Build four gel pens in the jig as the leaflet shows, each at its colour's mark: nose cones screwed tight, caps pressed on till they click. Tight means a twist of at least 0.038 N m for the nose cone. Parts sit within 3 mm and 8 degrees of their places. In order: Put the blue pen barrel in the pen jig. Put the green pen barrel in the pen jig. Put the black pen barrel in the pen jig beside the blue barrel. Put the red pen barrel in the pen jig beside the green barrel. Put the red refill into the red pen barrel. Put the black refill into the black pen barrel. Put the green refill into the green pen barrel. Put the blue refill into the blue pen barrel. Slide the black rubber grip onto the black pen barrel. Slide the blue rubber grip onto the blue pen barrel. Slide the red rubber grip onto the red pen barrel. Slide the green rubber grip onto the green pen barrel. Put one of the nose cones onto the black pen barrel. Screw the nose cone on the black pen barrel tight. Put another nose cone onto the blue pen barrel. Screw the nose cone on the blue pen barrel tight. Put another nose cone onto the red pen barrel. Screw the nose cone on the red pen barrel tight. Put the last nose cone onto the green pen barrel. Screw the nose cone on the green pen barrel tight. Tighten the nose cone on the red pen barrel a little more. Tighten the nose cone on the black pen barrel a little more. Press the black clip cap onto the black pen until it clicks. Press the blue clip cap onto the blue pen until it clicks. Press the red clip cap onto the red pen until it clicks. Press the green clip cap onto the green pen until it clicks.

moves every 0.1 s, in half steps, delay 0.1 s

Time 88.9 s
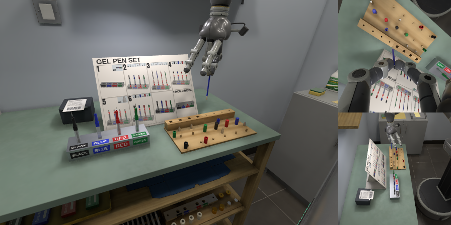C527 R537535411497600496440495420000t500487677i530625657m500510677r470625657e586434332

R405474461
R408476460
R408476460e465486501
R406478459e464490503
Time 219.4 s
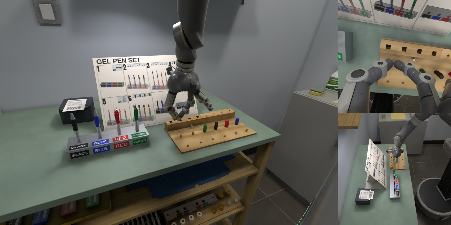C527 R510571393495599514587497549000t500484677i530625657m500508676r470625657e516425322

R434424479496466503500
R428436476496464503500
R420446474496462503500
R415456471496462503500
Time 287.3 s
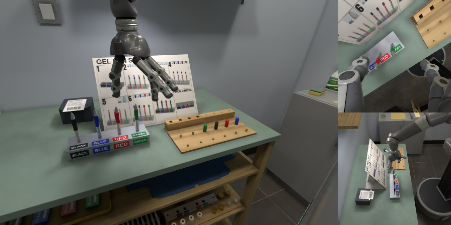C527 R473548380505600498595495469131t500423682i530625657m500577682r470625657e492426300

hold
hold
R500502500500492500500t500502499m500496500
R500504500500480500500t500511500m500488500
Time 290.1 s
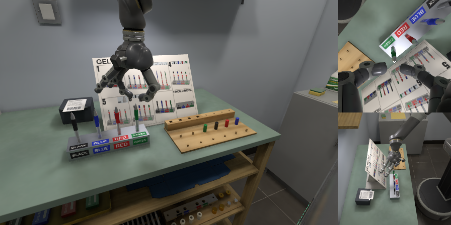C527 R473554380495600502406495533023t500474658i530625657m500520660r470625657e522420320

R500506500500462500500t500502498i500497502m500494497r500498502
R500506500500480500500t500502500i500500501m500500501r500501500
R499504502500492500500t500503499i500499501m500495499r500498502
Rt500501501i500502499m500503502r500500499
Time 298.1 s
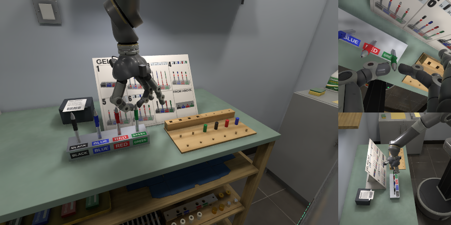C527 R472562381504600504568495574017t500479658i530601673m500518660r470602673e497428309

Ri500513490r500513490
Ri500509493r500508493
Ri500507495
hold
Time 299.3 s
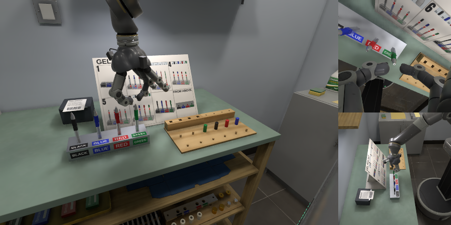C527 R472556381503600504561495579020t500478658i530623659m500520661r470625657e499424307

R485486494500434500500
R484490491498430499500
R484492491498428499500
R485494494500428500500
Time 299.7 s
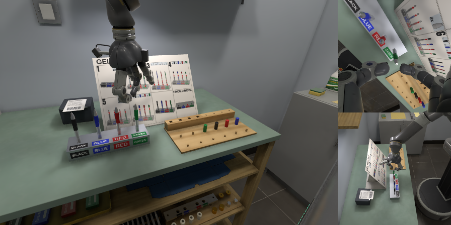C527 R469552379501600505516495598020t500478658i530622659m500520661r470625657e504421308

R485498494500430500500
R485498494500430500500
R485500494500430500500
R485500494500430500500
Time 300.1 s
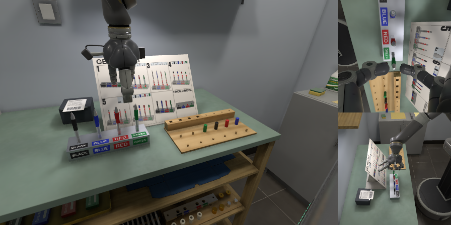C527 R465552378498600505462495592020t500478658i530622659m500520661r470625657e509420311

R483502493499428502500
R483504493499428502500
R485508494500430500500
R483510493500432500500
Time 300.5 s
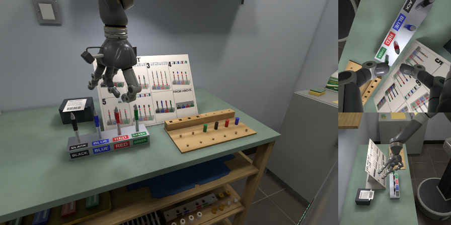C527 R462552376495600503418494558020t500478658i530622659m500520661r470625657e513420315

R483514493500438500500
R489520496500450500500
R493530496500470500500
R495536497500486500500
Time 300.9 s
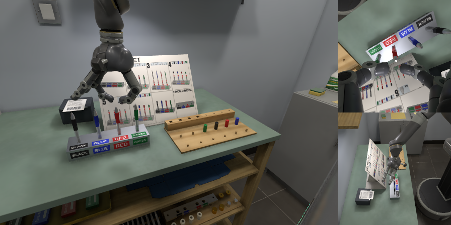C527 R458555375495600501401495514020t500478658i530622659m500520661r470625657e515423319

R496534498
R498524499
R500510500
hold
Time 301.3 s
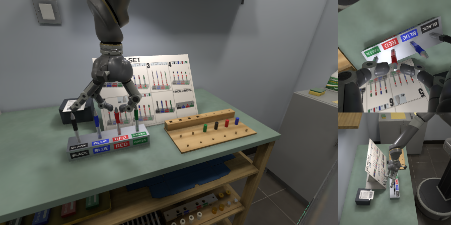C527 R458562374495600501400495508020t500478658i530622659m500520661r470625657e513427322

hold
R502500501
hold
hold
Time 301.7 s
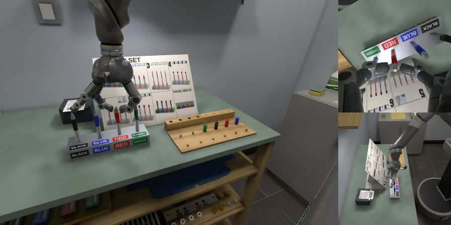C527 R458563374495600501400495508020t500478658i530622659m500520661r470625657e514427322

Rt500505500i500502498m500494500
hold
Rt500505500m500494500
Rt500504500i500503497m500494500
Rt500504500m500494500
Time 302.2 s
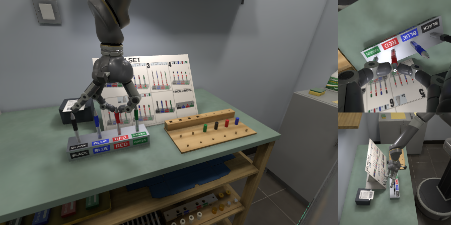C527 R458563374495600501400495508010t500482658i530621660m500515661r470625657e514427322

Rt500504499m500498499
Rt500504496i500502498m500491494r500498502
Rt500511492i500499501m500480486r500494505
Rt500515489i500496503m500474481r500493506
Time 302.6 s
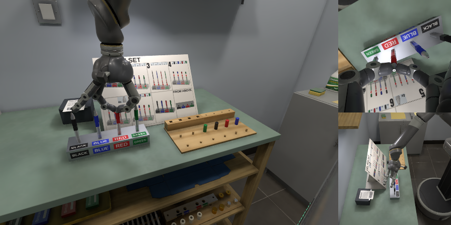C527 R458563374495600501400495508004t500484658i530620661m500511660r470624658e514427322

Ri500494505m500475483r500492506
Rt500517490i500493505m500473482r500492506
Rt500517489i500492505m500472481r500492506
Ri500494504m500472480r500492505
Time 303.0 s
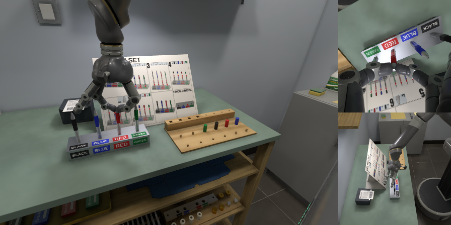C527 R458562374495600501400495508003t500485658i530613667m500511660r470614666e514427322

R500502500t500518488i500492505m500471479r500492505
Ri500492505r500492505
R500502500500510500500r500492505
R500502500500532500500
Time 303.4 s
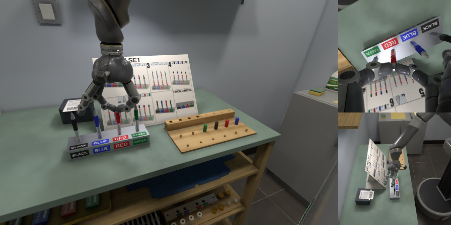C527 R458562374495600501401495509003t500485658i530603673m500511660r470604672e514427322

R500502500500554500500i500497501
R500502500500576500500
R500502500500590500500i500497501r500499500
R500502500500594500500i500496502
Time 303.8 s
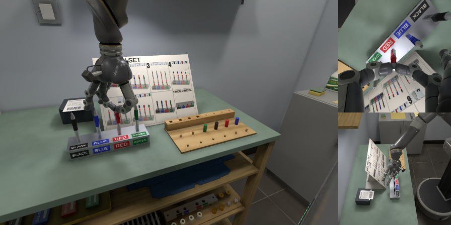C527 R458562375496600503415495553003t500485658i530599674m500511660r470600675e510426319

R503502499500594500500
R503502499500594500500i500496501r500497501
R503502499500596500500
R501504498500596500500i500499500r500497501
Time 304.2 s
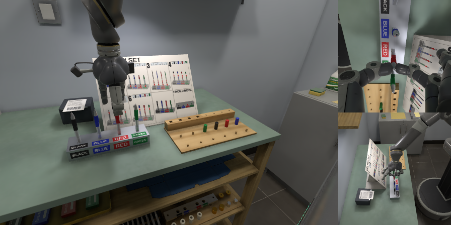C527 R458562375499600505471495596003t500485658i530594676m500511661r470597675e502426312

R500504500500594500500
R500504500500594500500
R500504500500588500500
R498504499500574500500
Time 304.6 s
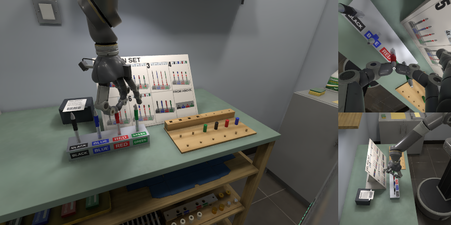C527 R458562375502600505533495594003t500485658i530594676m500511661r470595676e494429307

R500504500501554498500
R499504502501526498500
hold
R499504502
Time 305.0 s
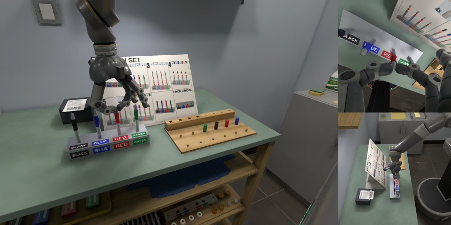C527 R458562374504600504567495574003t500485658i530594676m500511661r470595676e489431303

hold
R500500500
hold
hold
hold
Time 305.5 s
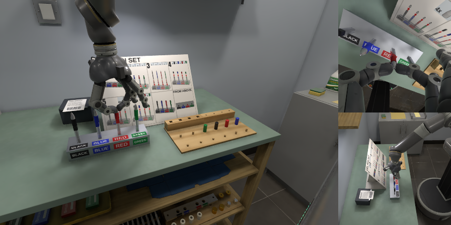C527 R458562374504600504567495574003t500485658i530594676m500511661r470595676e490431303

Rt500513492m500478486
Rt500504498m500493497
Rt500499500m500501500
Rt500498500m500502500
Rt500496500m500504500
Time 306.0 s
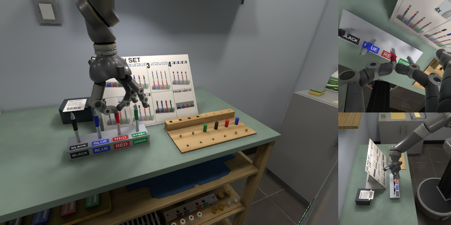C527 R458562375504600504567495574004t500484658i530594676m500511661r470595676e490431303

Rt500495500i500502499m500506500r500502499
Rt500493500i500514492m500508500r500515492
Rt500496499i500520489m500506499r500517491
Ri500518490r500516490
